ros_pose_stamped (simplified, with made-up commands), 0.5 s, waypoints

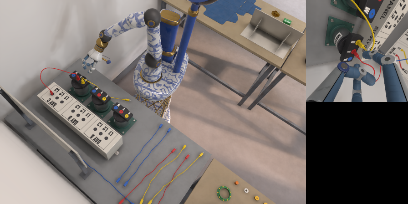R 301 -345 230, 59 -23 -77, 72 -28 64, 33, tips 0 28 102, 20 11 146, -20 11 147. Base. Camera 1003 319 1488, -47 -13 -87, -42 91 8
pose: {position: {x: 0.3014, y: -0.3450, z: 0.2305}, orientation: {x: 0.776, y: 0.532, z: 0.192, w: 0.279}}
gripper: {position: 0.0331}
thumb: {thumb_x: 0.0000, thumb_y: 0.0278, thumb_z: 0.1023}
index: {index_x: 0.0199, index_y: 0.0112, index_z: 0.1461}
middle: {middle_x: -0.0200, middle_y: 0.0114, middle_z: 0.1465}
base: {forward: 0.0000, left: 0.0000, turn_left: 0.000}

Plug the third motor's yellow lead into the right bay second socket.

pose: {position: {x: 0.2707, y: -0.3298, z: 0.1890}, orientation: {x: 0.862, y: 0.478, z: 0.081, w: 0.151}}
gripper: {position: 0.0334}
thumb: {thumb_x: 0.0000, thumb_y: 0.0279, thumb_z: 0.1020}
index: {index_x: 0.0198, index_y: 0.0109, index_z: 0.1458}
middle: {middle_x: -0.0196, middle_y: 0.0108, middle_z: 0.1458}
base: {forward: 0.0000, left: -0.0001, turn_left: 0.000}
